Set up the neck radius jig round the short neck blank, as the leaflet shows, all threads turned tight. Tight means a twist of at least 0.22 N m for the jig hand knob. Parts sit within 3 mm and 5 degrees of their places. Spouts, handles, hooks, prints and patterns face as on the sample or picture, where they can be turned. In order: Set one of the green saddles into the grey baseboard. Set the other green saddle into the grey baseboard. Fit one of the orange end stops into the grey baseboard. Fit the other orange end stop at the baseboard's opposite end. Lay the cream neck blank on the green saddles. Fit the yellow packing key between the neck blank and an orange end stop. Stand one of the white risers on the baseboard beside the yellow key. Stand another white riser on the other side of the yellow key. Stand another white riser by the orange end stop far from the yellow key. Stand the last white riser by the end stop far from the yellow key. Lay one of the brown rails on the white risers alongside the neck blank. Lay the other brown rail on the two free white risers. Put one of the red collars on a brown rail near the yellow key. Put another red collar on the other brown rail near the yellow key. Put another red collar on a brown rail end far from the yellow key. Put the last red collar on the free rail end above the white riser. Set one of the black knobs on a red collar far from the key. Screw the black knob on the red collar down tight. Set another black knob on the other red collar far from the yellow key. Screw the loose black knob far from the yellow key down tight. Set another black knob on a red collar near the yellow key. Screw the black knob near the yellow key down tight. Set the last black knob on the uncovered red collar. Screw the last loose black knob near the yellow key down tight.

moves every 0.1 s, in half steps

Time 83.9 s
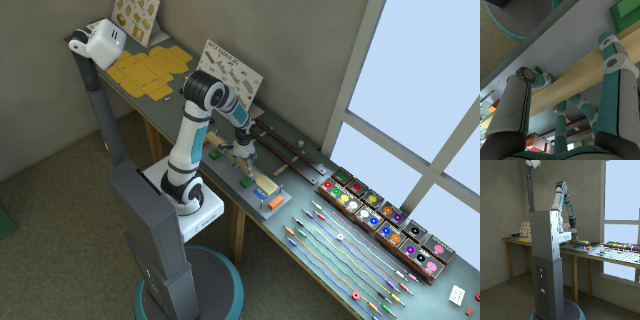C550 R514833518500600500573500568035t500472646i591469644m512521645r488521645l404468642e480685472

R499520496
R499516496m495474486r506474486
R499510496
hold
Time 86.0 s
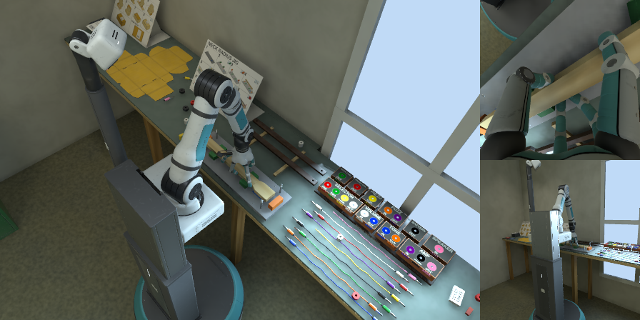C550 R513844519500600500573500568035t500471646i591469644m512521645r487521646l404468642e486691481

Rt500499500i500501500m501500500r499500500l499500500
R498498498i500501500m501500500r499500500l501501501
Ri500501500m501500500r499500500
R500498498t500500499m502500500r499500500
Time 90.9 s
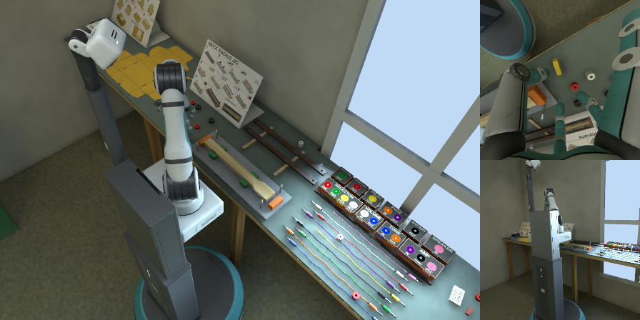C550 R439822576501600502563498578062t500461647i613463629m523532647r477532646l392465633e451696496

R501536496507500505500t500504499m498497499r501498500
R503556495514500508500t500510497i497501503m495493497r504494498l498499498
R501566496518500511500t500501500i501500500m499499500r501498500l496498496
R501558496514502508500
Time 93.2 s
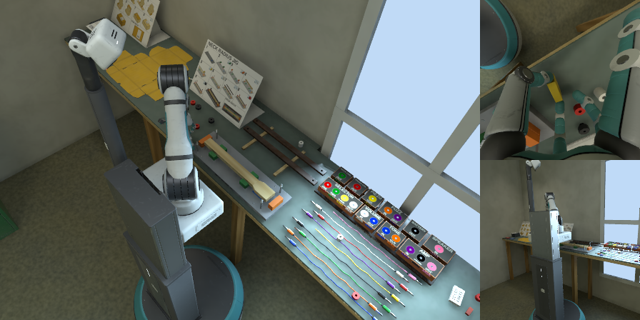C550 R439847576494599513564494577046t500469647i613463629m518525647r481526647l391465633e451705506

Rt500505500m497496500r503496500
Rt500502499i499500501m498498499r502498499
Rt500505497i497501503m497496497r503495497l498499498
Rt500509496i494502505m496495497r505492496l502501501
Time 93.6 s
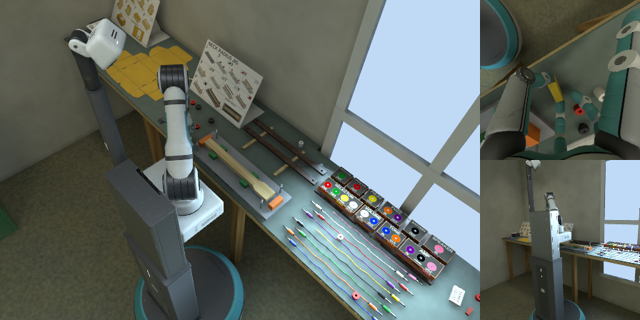C550 R439847576494599513564494577040t500471646i612464630m515521645r483525646l391465633e451705506

Rt500509496i493502506l505502504
Ri494502505m497496499r504492497l506502505
R499486496i494502505r504490496l504501503
R500468498i494502505
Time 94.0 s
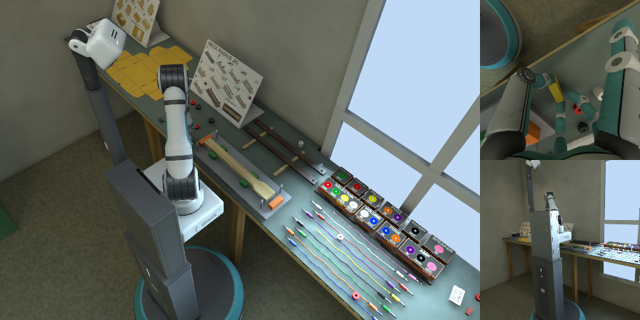C550 R439845576494599513564494577036t500473645i605466636m512517644r483525646l399467639e451704505

R501444496500498500500i494502504l501500501
R507420493t500508497i494502504r504489496l501500501
R521412482i497501502
R543418468500498500500i495501503
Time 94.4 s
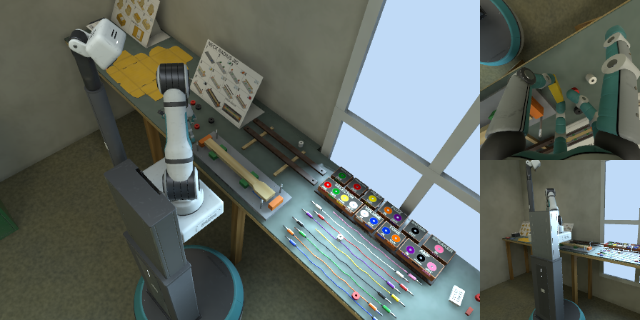C550 R443829574494599513563494577035t500473646i599468640m512516644r483525646l400467640e453695496

R563438454
R577462443500498500500
R584482438498496500500
R586492438498496498500i498501501
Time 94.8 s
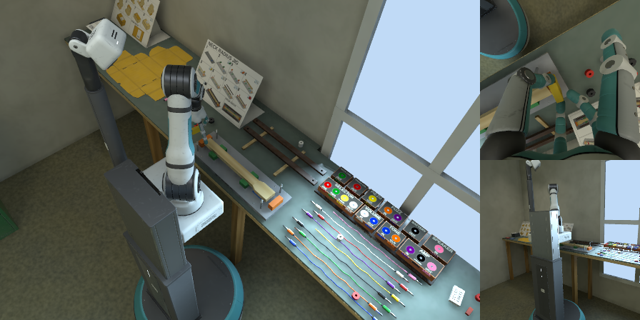C550 R460822561493599513561494579035t500473646i595469643m512516644r483525646l400467640e460687483

R586498438500496498500
R586500438
R588498437500496500500t500507497i498501501
R588498437
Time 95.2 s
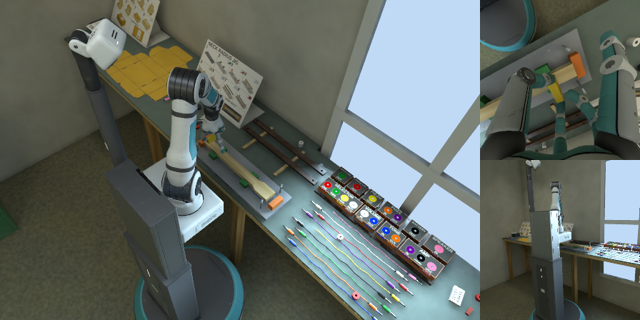C550 R479821548492599513559494581035t500473646i593470644m512516644r483525646l400467640e466684474

R586500438500496498500
R586500438500496498500
R586498436498496498500
R586498436498496498500
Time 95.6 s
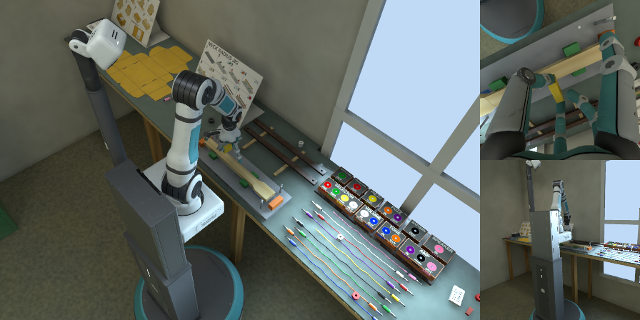C550 R498822534492599512556494583035t500473646i592470644m512516644r483525646l400467640e472682468

R586498438500496498500
R586500436500496498500
R585500432
R580500428498496498500
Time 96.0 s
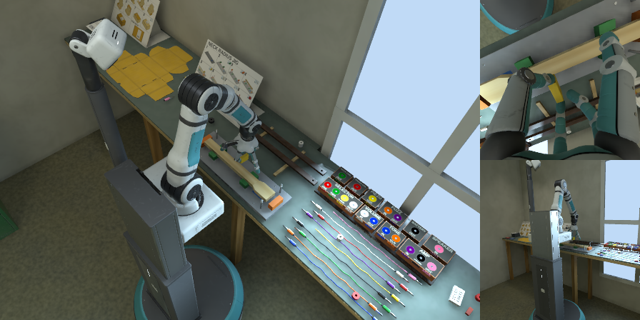C550 R517822519492599513554494584035t500473646i592470644m512516644r483525646l400467640e477682463

R576498425i498500500r503488496
R573498422500496498500
R570500416
R565500413498498500500i499501501r505489495
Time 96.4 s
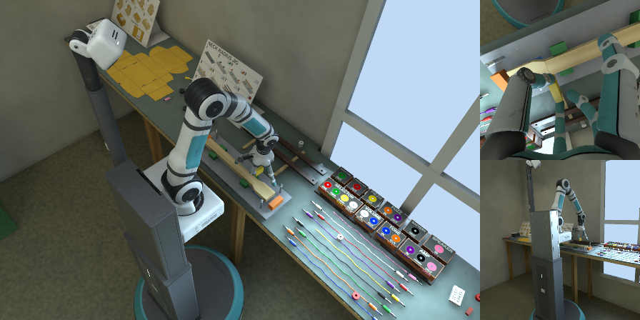C550 R531822504492599513551493585036t500473646i590470644m512516644r482525647l400467640e482682458

R563500411498498500500
R561502412498498498500
R553510423
R539526444
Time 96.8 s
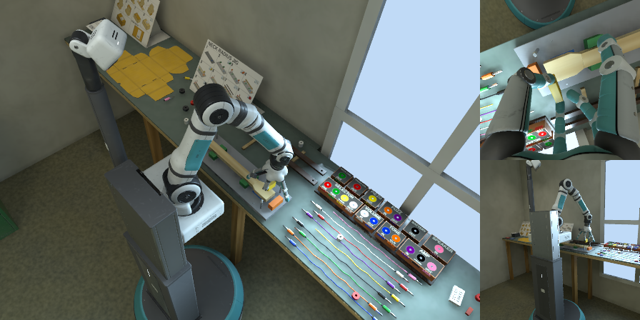C550 R544823485491599512550494586036t500473646i589471645m512516644r482525646l400467640e488683454

R524534467
R510528486
R501522496
R498520498
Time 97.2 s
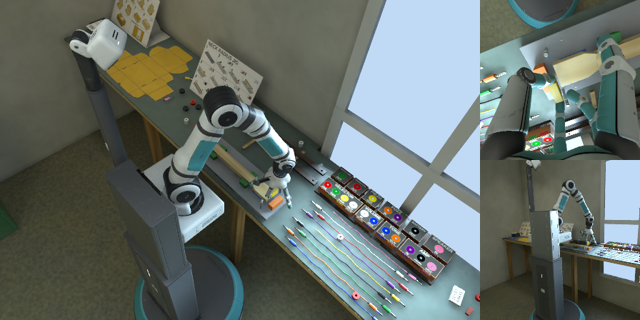C550 R547830481492599511550494586036t500473646i589471645m512516644r482525646l400467640e494686454

R498514500
hold
hold
R500498498
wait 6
R498500498
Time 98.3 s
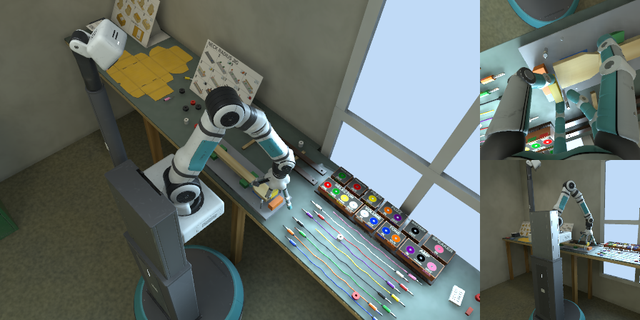C550 R547831481492599511550494586036t500473646i589471645m512516644r482525646l400467640e496687455

hold
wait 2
Rm502503500r506489495
Rt500507498m504505503
hold
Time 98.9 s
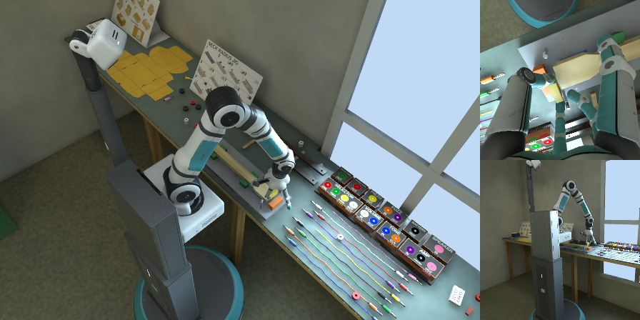C550 R547832481492599511550494586037t500472646i589471645m513518644r483525646l400467640e496687455

Rm504505502r505489495
Rm504505502r504489496
Rm504505502
Rm504505502
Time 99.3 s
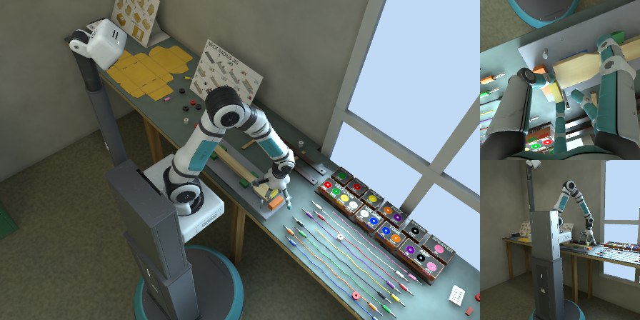C550 R547832481492599511550494586042t500472647i589471645m518524647r483524646l400467640e496687455

Rm504505502
hold
hold
Rm501502499
Rm504505501
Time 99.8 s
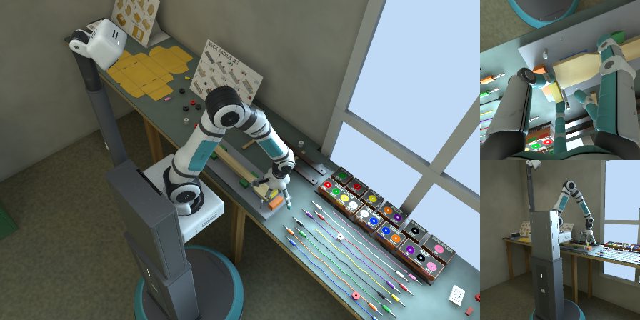C550 R547832481492599511550494586046t500472647i589471645m521529649r483524646l400467640e496687455

Rm504505501
Rm504505501
Rm504506501
Rm503506501
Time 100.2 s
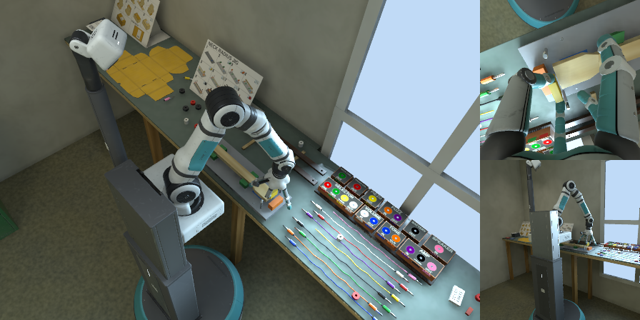C550 R547832481492599511550494586050t500472647i589471645m525533650r483524646l400467640e496687455

Rm504506501
hold
hold
Rm503503500
Rm504505500
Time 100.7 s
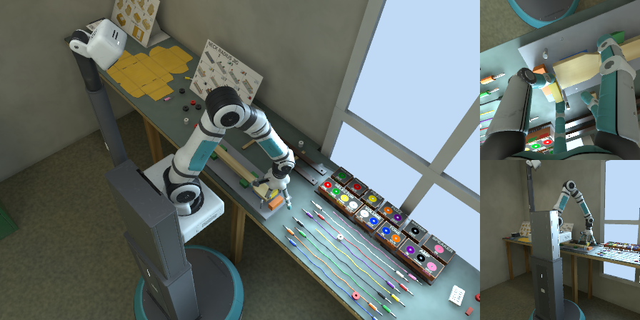C550 R547832481492599511550494586056t500472647i589471645m529540651r483524646l400467640e496687455

Rm504505500
Rm504506500
Rm504506500
Rm504506500
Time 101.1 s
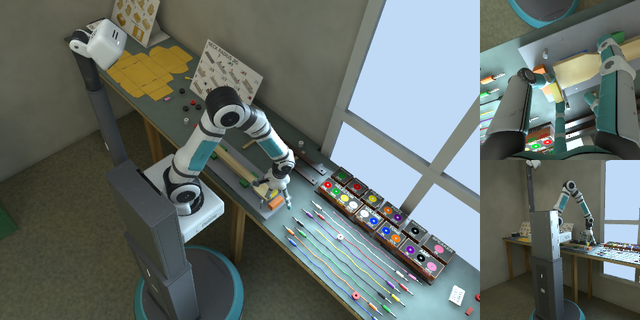C550 R547832481492599511550494586061t500472647i589471645m534546651r483524646l400467640e496687455

Rm504506500
hold
hold
R498502498502498500500
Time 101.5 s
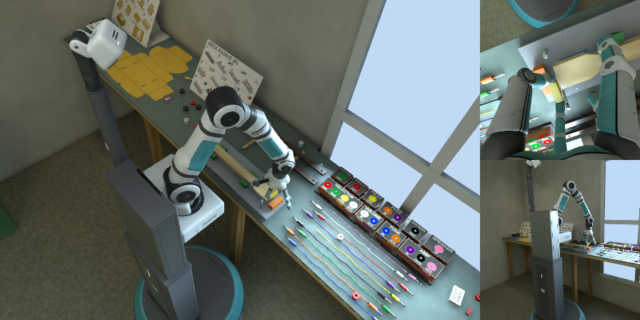C550 R547832481492599511550494586065t500472647i589471645m538552651r483524646l400467640e496687455

R498508498502496500500
R497510496500496500500
R499510496
R500510498
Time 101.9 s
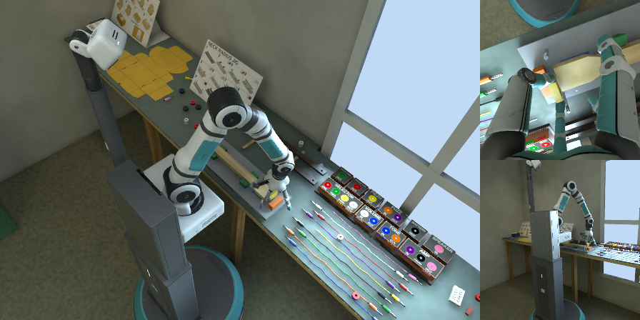C550 R547833481492599512548494587065t500472647i589471645m538552651r483524646l400467640e498687455

R498510498
R498514498
R500516498
R500510498
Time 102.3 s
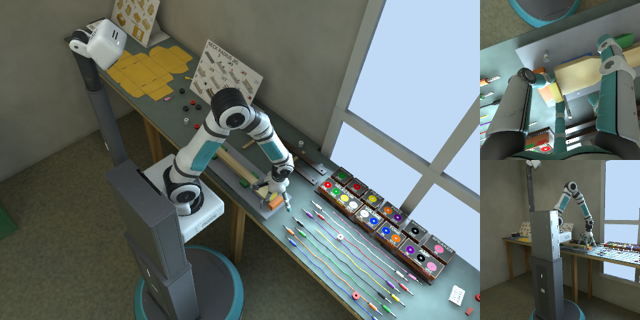C550 R547837481492599512548494587065t500472647i589471645m538552651r483524646l400467640e500689456

hold
hold
R498506498
R498516500
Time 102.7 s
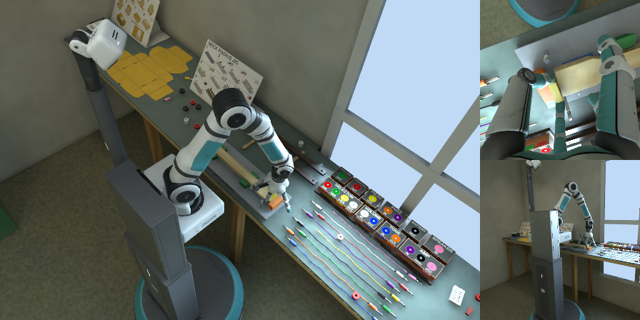C550 R547838481492599512548494587065t500472647i589471645m538552651r483524646l400467640e501690457

R500516500
R500512498
R498506498
hold
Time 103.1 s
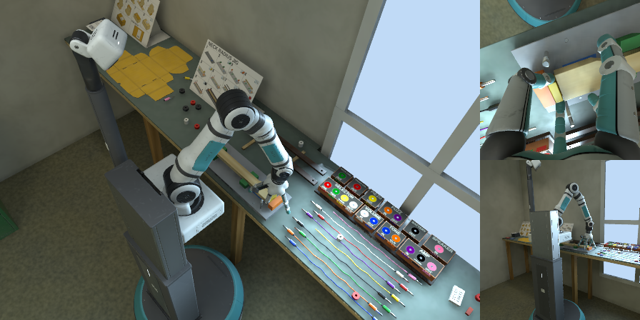C550 R547841481492599512548494587065t500472647i589471645m538552651r483524646l400467640e503691457

hold
hold
Rt500497499m504506499r498502499
hold
Rt500497499
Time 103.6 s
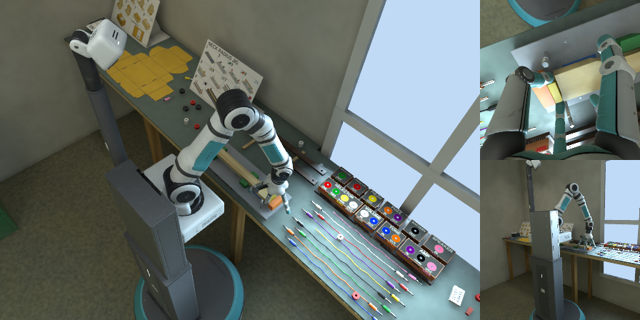C550 R546841481492599512548494587072t500469646i589471645m541556650r481526646l400467640e503691457

Rt500497499m503505499r498503500
Rt500494501m503504499r497504501
Rm503504499
Rm503503499
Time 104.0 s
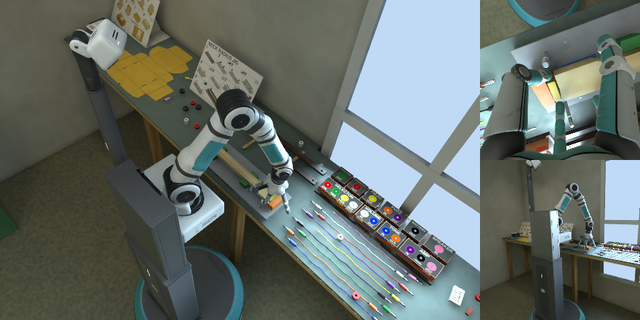C550 R546841481492599512548494587083t500464647i589471645m544561649r479530646l400467640e503691457

Rm503503499
Rm502503498
Rm502503498
Rm502503498
Rm502503499
hold
R500486498
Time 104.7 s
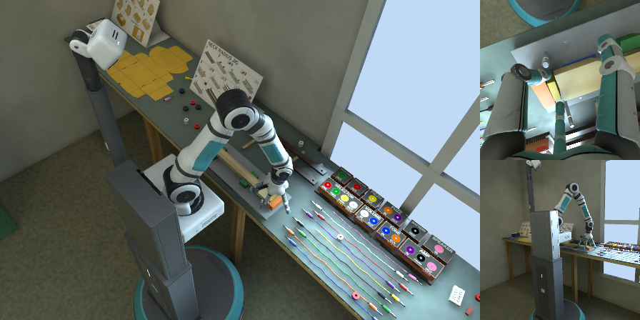C550 R546841481492599512548494587087t500463647i589471645m548566647r479530646l400467640e503691457

R500470498
R498452498
R498442498
R498444498495500497500
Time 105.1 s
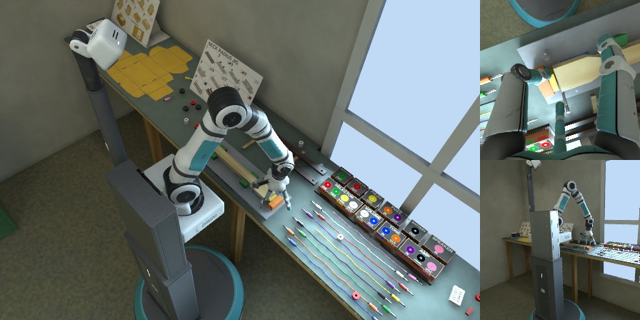C550 R546834481492599512548494587087t500463647i589471645m548566647r479530646l400467640e496687455

R498452500491500494500
R498462500486500490500
R498472500484500489500
R498486500488500492500
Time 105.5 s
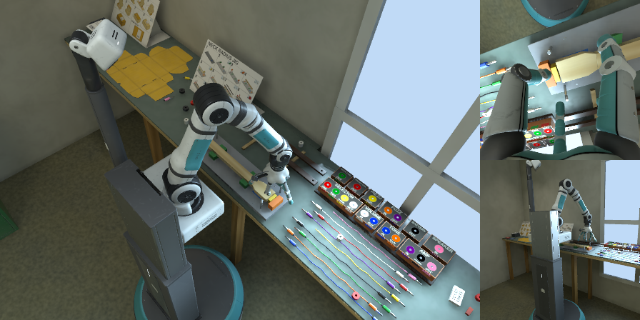C550 R546823481499600502548499588087t500463647i589471645m548566647r479530646l400467640e487683454

hold
hold
hold
R509498515500504500500t500502500i524492484m499499500r500499500l487496489
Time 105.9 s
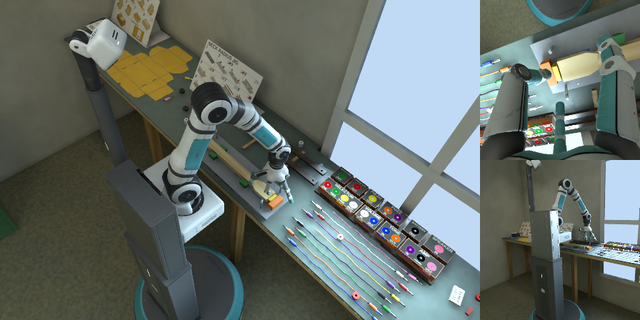C550 R546823481500600500548500588087t500463647i589471645m548566647r479530646l400467640e486683454

R516498534500508500500t500505500m497496500r503496500
R526498554500516500500t500509500m495493500r505493500
R536498573502524500500m494492500r506491500
R539498582502530500500t500505500m494491500r503496500
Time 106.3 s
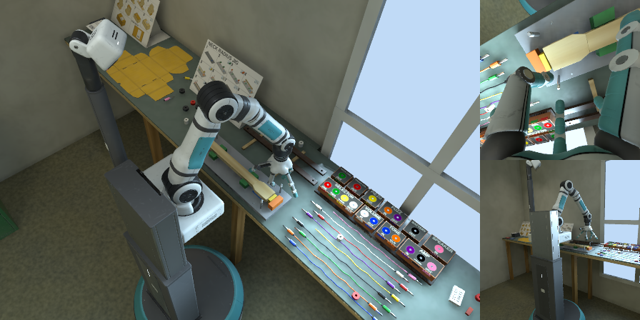C550 R552823493500600500558500581073t500471647i612464630m544560647r482524646l388463630e491686460

R542498586500534500500t500504500m493491500r503496500
R542496588500538500500m493491500
R542496586502540500500m493491500
R542496586502542500500m493490500
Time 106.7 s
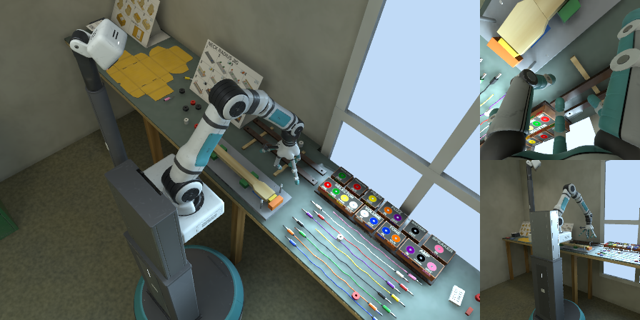C550 R562823513500600499579501561059t500475647i613464629m536550647r485521647l387463629e499692470

R542498586502544500500m493490500
R542498586502544500500m493490500
R540496586502544500500m493490500
R542496586502542498500m493490500
